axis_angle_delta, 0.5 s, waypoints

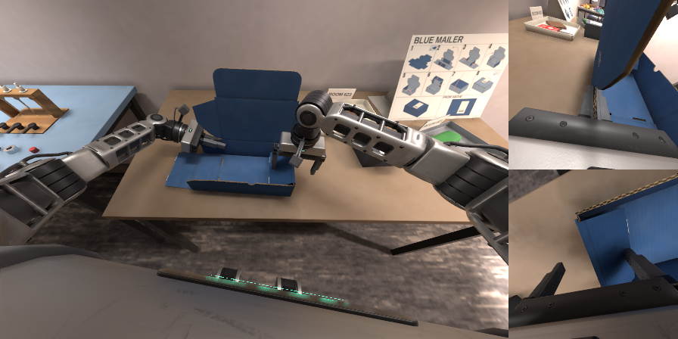R 434 -61 859, 0 2 -100, 1 100 2, 110. L 497 184 857, 8 -94 -32, -100 -9 1, 3. Base. Head 9 55. Camera 111 11 1285, 57 9 -82, 16 -99 0

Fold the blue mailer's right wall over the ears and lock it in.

right position: 0.8 0.2 -2.7; rotation: -0.21 0.07 0.98 5.4; gripper: 11.0
left position: 0.0 0.0 0.0; rotation: 0.46 -0.88 0.10 0.3; gripper: 0.0
base: 0.0 0.0 0.0
head: 0.0 -0.1
